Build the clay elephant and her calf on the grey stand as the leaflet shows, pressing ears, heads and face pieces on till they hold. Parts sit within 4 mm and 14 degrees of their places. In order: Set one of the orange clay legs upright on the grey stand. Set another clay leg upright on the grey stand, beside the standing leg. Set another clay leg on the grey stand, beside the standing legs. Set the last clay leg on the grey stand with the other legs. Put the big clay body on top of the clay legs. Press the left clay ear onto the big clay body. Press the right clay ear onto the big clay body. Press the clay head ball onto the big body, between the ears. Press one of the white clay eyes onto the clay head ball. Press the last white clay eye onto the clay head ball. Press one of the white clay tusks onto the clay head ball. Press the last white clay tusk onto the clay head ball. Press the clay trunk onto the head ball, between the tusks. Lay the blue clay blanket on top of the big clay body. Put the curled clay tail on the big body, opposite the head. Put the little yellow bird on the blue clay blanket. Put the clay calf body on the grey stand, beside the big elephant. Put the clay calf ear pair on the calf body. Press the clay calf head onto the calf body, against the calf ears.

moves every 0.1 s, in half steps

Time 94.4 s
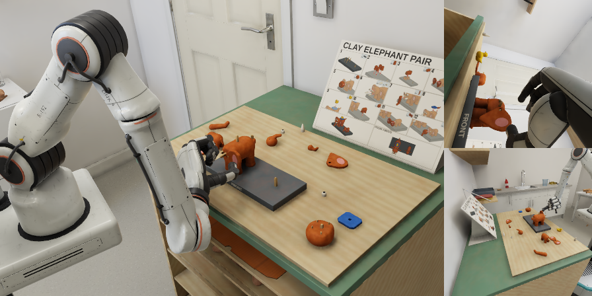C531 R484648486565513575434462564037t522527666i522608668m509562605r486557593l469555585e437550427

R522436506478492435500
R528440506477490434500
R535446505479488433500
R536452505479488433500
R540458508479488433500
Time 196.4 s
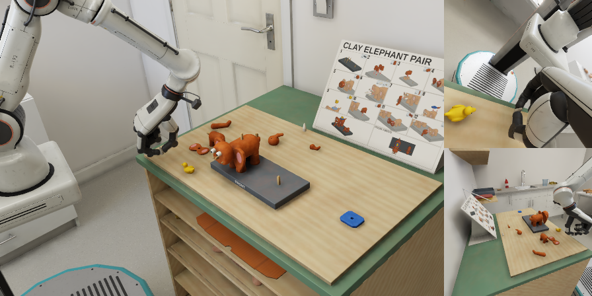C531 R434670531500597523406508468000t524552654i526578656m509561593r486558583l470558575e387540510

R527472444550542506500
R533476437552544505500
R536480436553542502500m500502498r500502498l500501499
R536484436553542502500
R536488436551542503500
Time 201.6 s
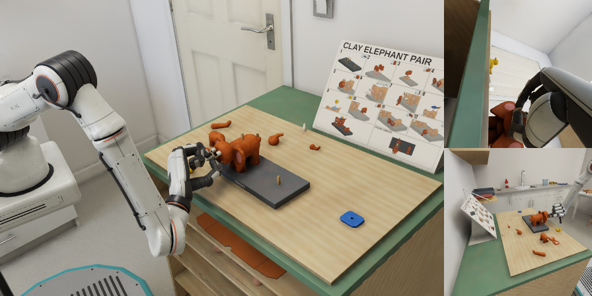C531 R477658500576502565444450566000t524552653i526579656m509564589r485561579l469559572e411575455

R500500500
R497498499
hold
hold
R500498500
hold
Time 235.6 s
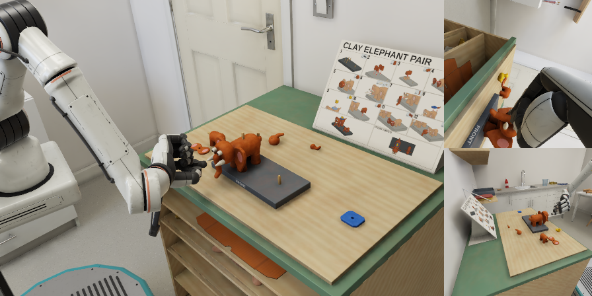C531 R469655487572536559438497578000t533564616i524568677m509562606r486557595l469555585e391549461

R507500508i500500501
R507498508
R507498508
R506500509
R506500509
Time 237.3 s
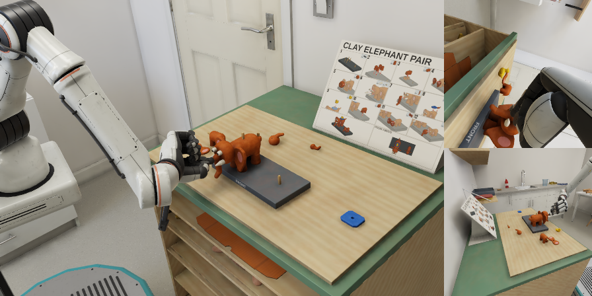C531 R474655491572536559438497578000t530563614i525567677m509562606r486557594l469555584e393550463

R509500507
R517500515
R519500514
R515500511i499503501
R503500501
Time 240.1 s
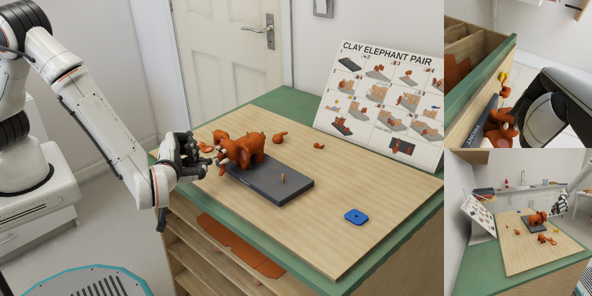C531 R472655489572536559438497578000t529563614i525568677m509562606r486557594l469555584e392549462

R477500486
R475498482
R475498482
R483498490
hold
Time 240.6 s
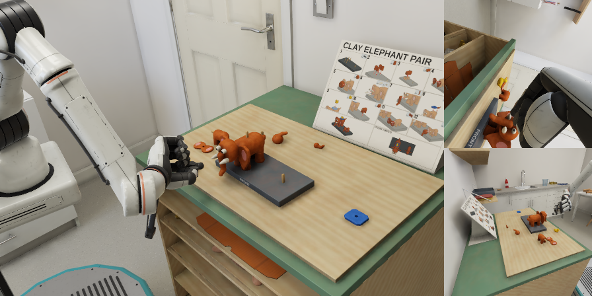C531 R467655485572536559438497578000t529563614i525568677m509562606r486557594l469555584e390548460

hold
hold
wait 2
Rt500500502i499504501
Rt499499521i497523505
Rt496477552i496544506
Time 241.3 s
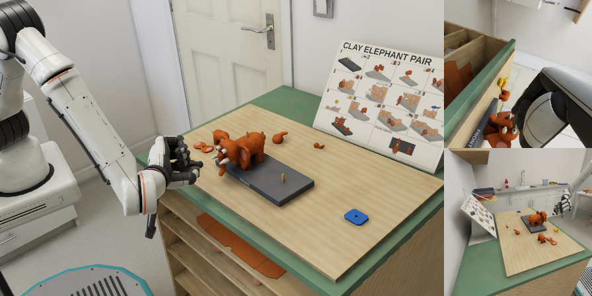C531 R467655485572536559438497578000t529563626i523582680m509562606r486557594l469555584e390548460

Rt493437559i498568500
Rt494428539l501500500
Ri501535494
Rt499475497i501514496
Ri500507498
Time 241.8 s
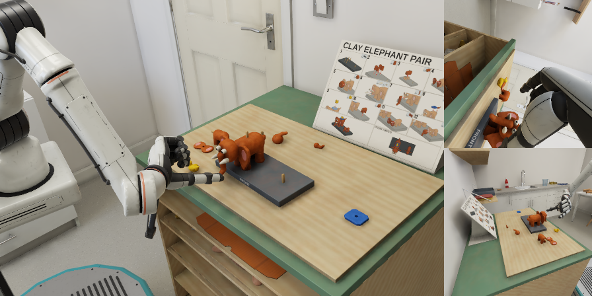C531 R467655485572536559438497578095t522488676i522647677m509562606r486557594l469555584e390548460

hold
Rt500498499 B500499500
B501493500
B503482500
B506469500
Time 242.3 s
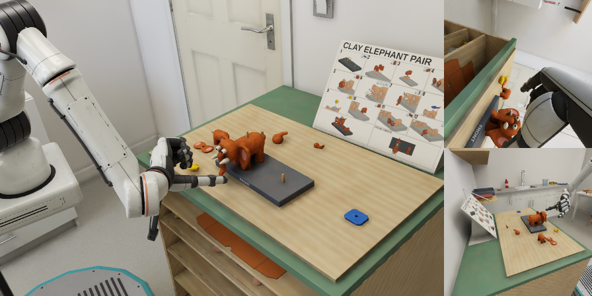C531 R470655482572536559438497578100t522485675i522649676m509562606r486557594l469555584e392548458

B508457500
B510447501
B511442501
B511440500
B511439500
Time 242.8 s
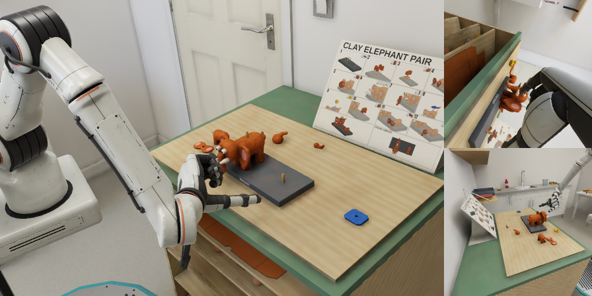C531 R490655459572536559438497578100t522484675i522649676m509562606r486557594l469555584e411548436

B511442501
B510449501
B508457500
B506468500
B504480500
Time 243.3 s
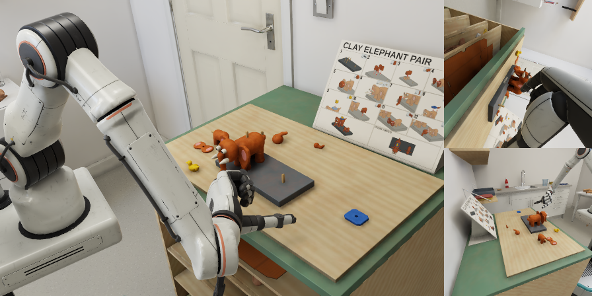C531 R506655441572536560437497578100t522484675i522649676m509562606r486557594l469555584e428548416

hold
hold
B500500500
R499500498500500500500
R501500497
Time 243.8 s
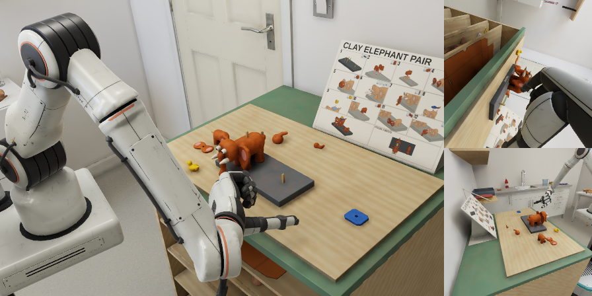C531 R506656440572536560437497578100t522484675i522649676m509562606r486557594l469555584e429548415

R500498500499498498500t500509502i500497501
R499494503494496485500t500515502i500492502
R501490502489492472500t500517502i500489502
R507488501483486459500t499513500i499489501
R515490500480480450500t499511500i499488500
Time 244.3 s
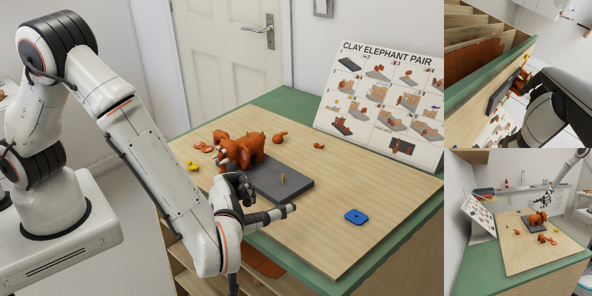C531 R508653440574524563433520571074t522504677i521636678m509562606r486557594l469555584e428547416

R526494500477476443500t499511500i500489500
R532496500475474439500t500513500i500490500
R537500500475472439500t500511500i500489500
R539500499475470439500t500508498i500489500
R543502500475470439500t500507493i500489499
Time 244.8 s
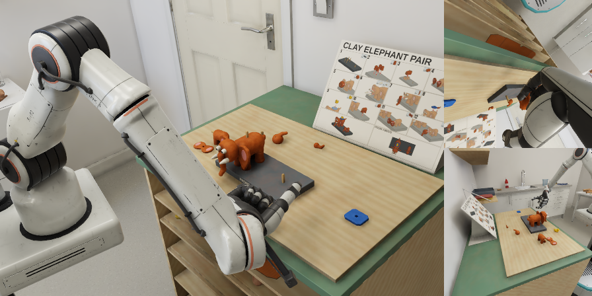C531 R517652441561499580444570544049t521520676i521618678m509562606r486557594l469555584e433550416

R544504502476470441500t500508487i500489491
R546504501476470441500t501507486i501488483
R545504499476470441500t500503492i502490481
R546504501476468441500t502504491i501497491
R546504503476468441500t501505493i501497494
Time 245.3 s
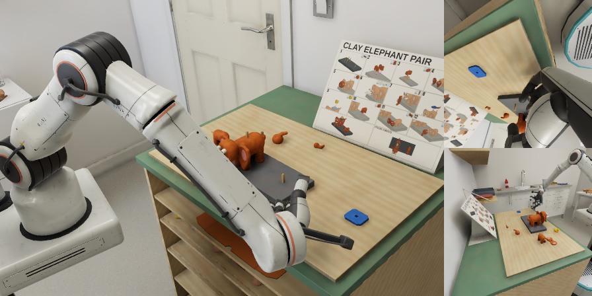C531 R528653442528491596485598513032t523529659i523602659m509562606r486557594l469555584e440557416

R548504502477468443500t501503495i500500499
R546504503475468443500t501501498
R546502503475466443500t500499500i500501500
R545500505475466443500
R545502505475466443500
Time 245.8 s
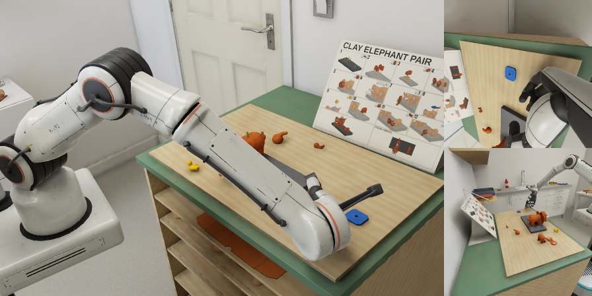C531 R539655443492508599538593496030t523531656i523602657m509562606r486557594l469555584e448565417

R543502506476464445500
R542502507476464445500
R540502508476462445500
R541502509476462445500
R539502510474462448500
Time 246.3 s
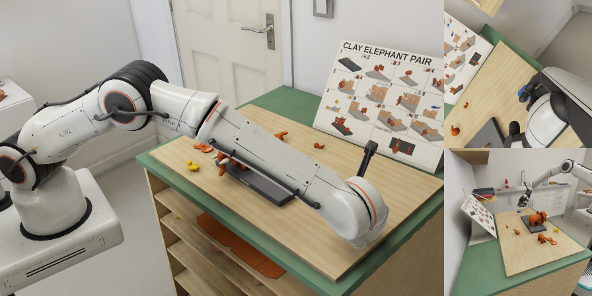C531 R550659444468540586580560502030t523531656i523602657m509562606r486557594l469555584e454573419

R536504509474460448500
R532504511474458448500
R531508511473458449500
R529506514473458450500
R526510511474456452500
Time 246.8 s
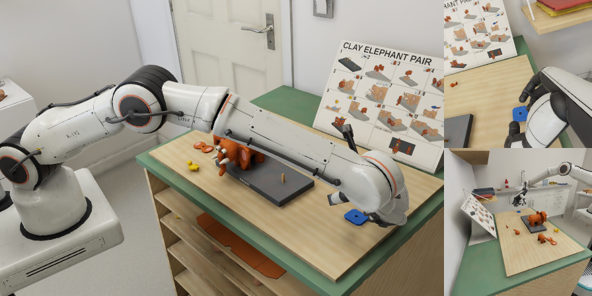C531 R559663445465575556593521530030t523531656i523602657m509562606r486557594l469555584e457577424

R522514511473456455500
R515514509475460460500
R508512510479464465500
R502510506485472474500
R500506504489480483500
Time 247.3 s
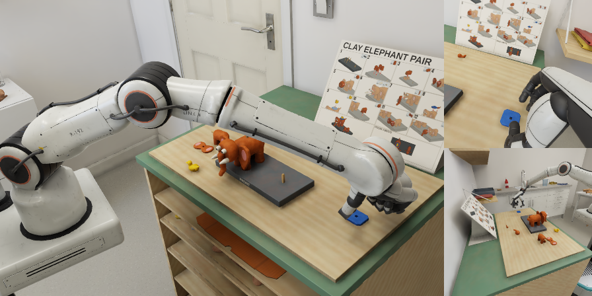C531 R563668445477593530581501558030t523531656i523602657m509562606r486557594l469555584e459577428

R499502503494488491500
hold
hold
hold
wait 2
R489518509499502498500
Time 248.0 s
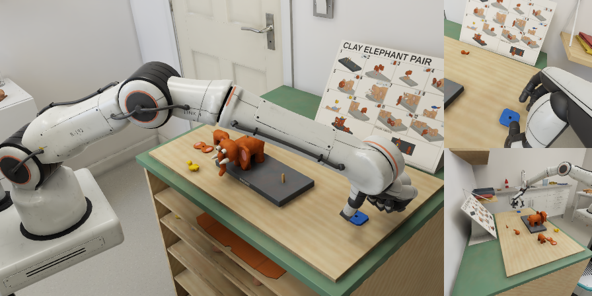C531 R563669445478594527579501561030t523531656i523602657m509562606r486557594l469555584e459577428

R483538516
R484540515
R491530506
R496522500
R498514501
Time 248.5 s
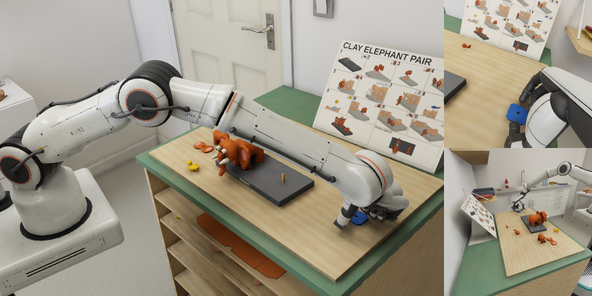C531 R561678448479594527580500560030t523531656i523602657m509562606r486557594l469555584e459577429

R498504501
hold
hold
hold
R498502501t500503499i500497499
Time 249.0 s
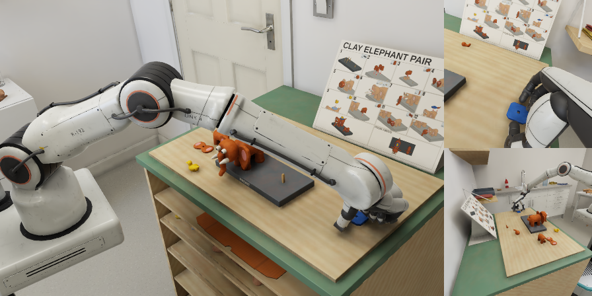C531 R561679448479594527580500560030t523531656i523602657m509562606r486557594l469555584e459577429

R498504501t501505499i501495499
hold
Ri501495500
Rt500505500i500495500
R498498501i500495500
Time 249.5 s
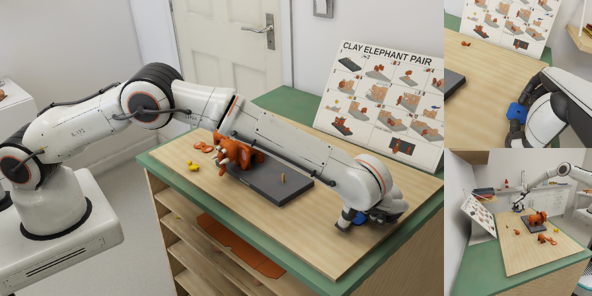C531 R561679448479594527580500560020t524537655i524595657m509562606r486557594l469555584e459578429

Rt500499500i500499500
R498498501t500502498i500497498m500500499r500500499l501501499
R498498501t500503498i501496498m500500496r500501496l501501497
R498496501t500505499m500499495r500500496
Rm500500495r500500496l500500497
Ri501496499m500500496r500501496l500501497
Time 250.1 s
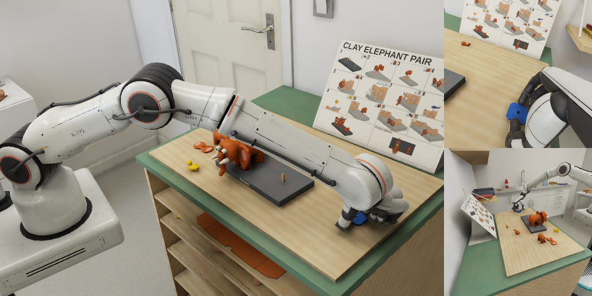C531 R561679448479594527580500560020t524537655i524594656m509562600r486557590l470556581e459578429

R498496501t501505498i501495499m500500496r500501496l500501497
Rt501506498i501494498m500500496r500501496l501501497
hold
Rt501508497i501492497m500501497r500501497l500501497
R498494501t500506498i500494498m500501496r500501496l500501497
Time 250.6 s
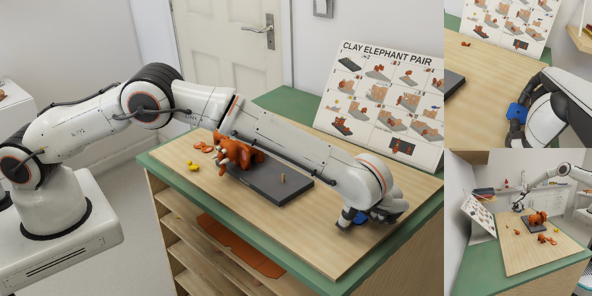C531 R561679448479594527580500560020t524537655i525594657m509562595r486558584l469558576e459578429

R496480502500498500500t500505498i500495498l500501497
R493464505500492500500m500501497r499501497
R483452518500476500500m500501498r499502498l500501499
R469448534500462500500l500501499
R450442557500452500500m500500499
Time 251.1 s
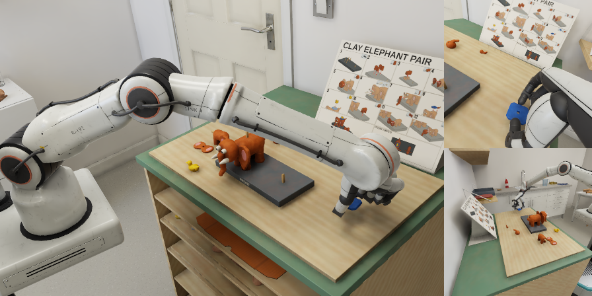C531 R556669453475594522566500575021t524537655i524594657m509564591r486560581l469559573e459576431

R431436575501446502500t500506498i501494498m500500499r500501499
R423436587502444504500t500507498i501493498l501500499
R418440591502444504500t501508497i502492497r500501499
R415444593500446504500t501509497i502491497m500500499
R415448593500448504500t501510497i502490496
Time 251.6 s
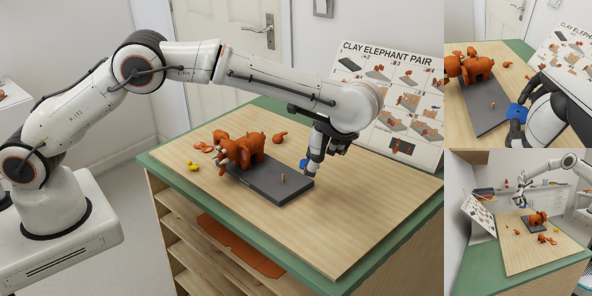C531 R535653475468595507521500598021t524537655i525594657m509564589r486561580l469559572e455566442

R414452595502448506500i501490496
R413454594500448506500
R411458594500448504500
R410460597500446504500
R413470594500446504500
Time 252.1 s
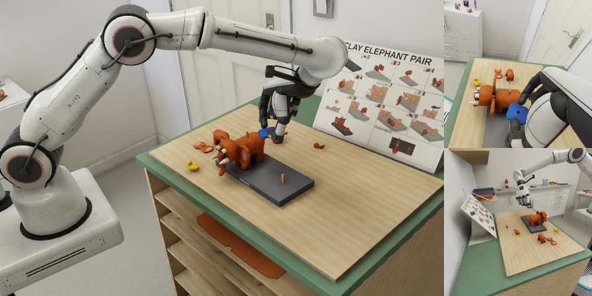C531 R512642499469594490473501596021t524537655i524594657m509564589r486561580l469559572e448557458

R419480587500446506500
R435494568500452506500
R456508546500460504500
R477520522502474504500
R490524508502488504500
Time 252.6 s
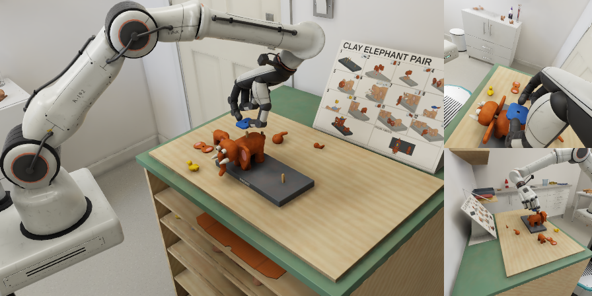C531 R500643512473594480441500581021t524537655i524594657m509564589r486561580l469559572e446558470

R496516502
R497506499t501509497i502492497r500500499
Rt501506498i501494498
Rt500505498i500495498
Ri500495498m500500501r499500500
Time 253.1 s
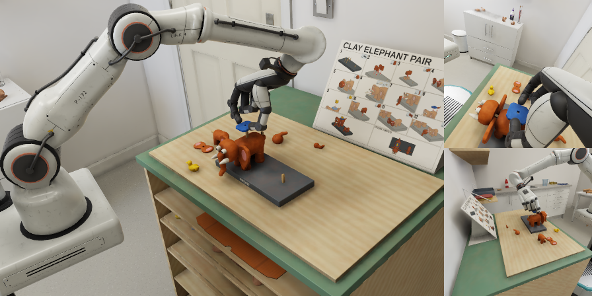C531 R500645512472594480440499580021t524537655i524594657m509564589r486561579l469559572e447559470

Rl500500501
hold
R499498498
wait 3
R499500498
R498506496503498501500
R500510496503496501500
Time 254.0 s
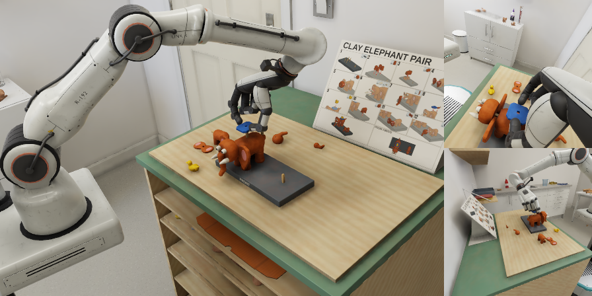C531 R500646511471594481439498580021t524537655i524594657m509564590r485561580l468559573e448559470

R499510498
R498508501
R497508499
R499510498
R499510498
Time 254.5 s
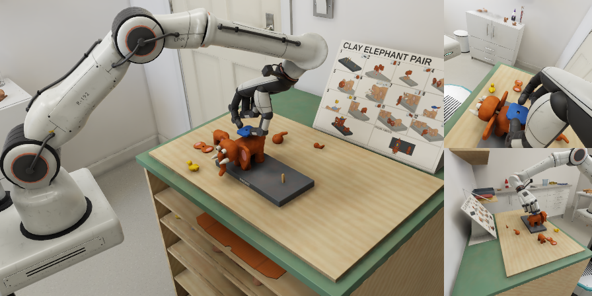C531 R500649511471594480439498579021t524537655i524594657m509564590r485561580l468559573e449561470

R497508499
R497508499502500499500
R497508499
R499508498
R499508498
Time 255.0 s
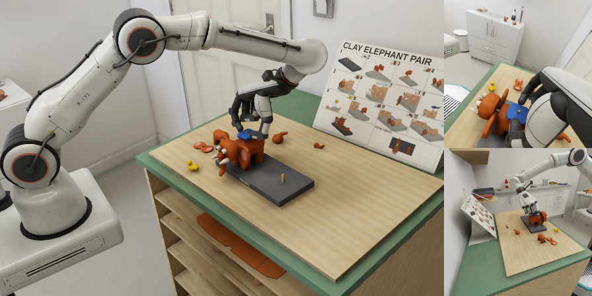C531 R500651511471594481439497579021t524537655i524594657m509564590r485561580l468559573e449562470

R499510498
R497508499
R497504499
R499498498i501494498
Rl501500500
Rm500500499
R497498499l501500499
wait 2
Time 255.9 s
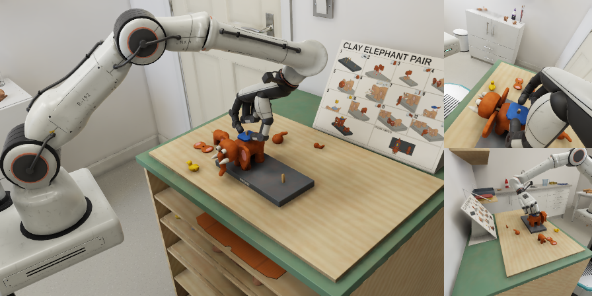C531 R500652511472594481439497579021t524537655i524594657m509564589r485561580l469559572e449562470

R499496498t500503499i500497499
R499494498t500501500i500500501l500500501
R497492499t500499500i500501500
R497490499t500498500i500502500
R497486499t500496500i500503499
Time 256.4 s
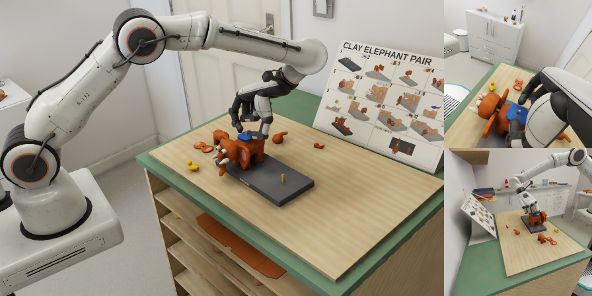C531 R500651511472594481439497579022t524536655i524595657m509564589r485561580l468559573e449561470

R500480500t500497500i500504500m500499506r500499502l501498503
R500474500t500499500m500499508r501497509l501499505
R497472499m500499508r500499507l501497507
R497468499m500500509r500499504l501500505
R499468498m500500508r500500503l500500502
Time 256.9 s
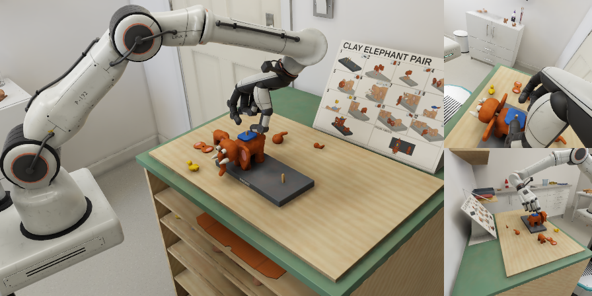C531 R500645511472594481439497579025t524534655i524598657m509562599r486559587l469557580e448559470

R499480498m500500507r500500503l501500502
Rr500500503l500500502
R498498501r500500503
Rl500500502
Rr500499502
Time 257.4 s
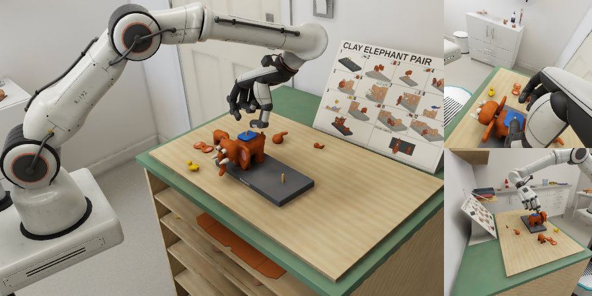C531 R500642511472594481439497579025t524534655i524599657m509562605r486558592l469557583e447559470

Rr500499502l501499501
R504494500499508498500t500506500i500494500l501498502
R516484502498522496500
R537484507500538496500
R564496515500552494500t500503500i500497500
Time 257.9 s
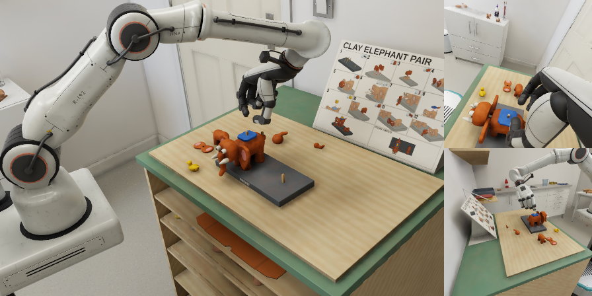C531 R506640513470594486456500590017t524539655i524593657m509562605r486557594l469555585e447558468

R590516524499560492500
R604532529500564489500
R610544531501566487500t500498500i500498499
R610550531500568485500t501501499i501496498m500500498r500500498l501501498
R605554531500566485500t500499500i500499500m499500500r500499500l501500500
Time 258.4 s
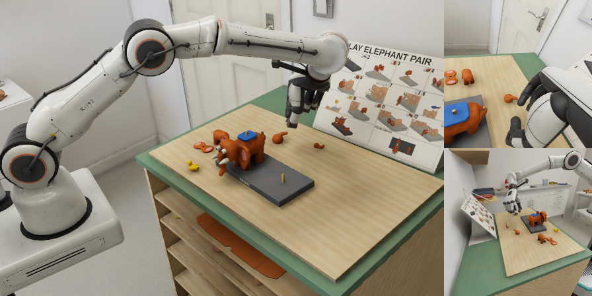C531 R535651523472596500515504599014t524541654i525590656m509562604r486557593l470556584e454567466

R603560530500566483500t500503499i500497499m500500499r500500499l501500499
R590562526500564483500t500501501i500502501m500500501r500500501l500500501
R571558521500558485500m500500501
R551550514500548485500
R527538508501536487500
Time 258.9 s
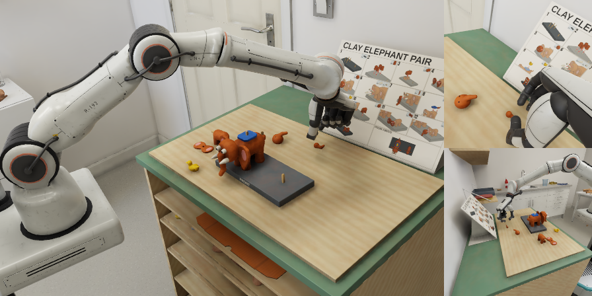C531 R555667529482598510561503579013t524542655i525591657m509562605r486557594l470556585e456570468

R510522504500524489500
R503508501500512494500
R500500500
hold
hold
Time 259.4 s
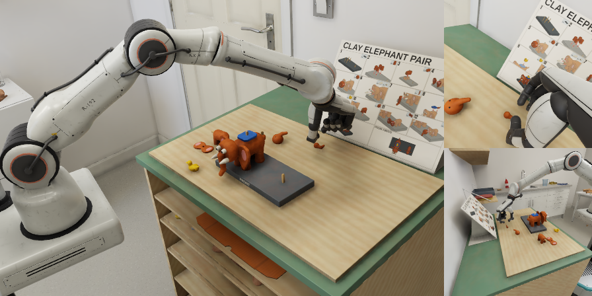C531 R556669529486598512568501574014t524542655i525591657m509562605r486557594l470556585e454567469

R490520508501500497500
R483540516500500496500
R484544513
R491532506
R496522502
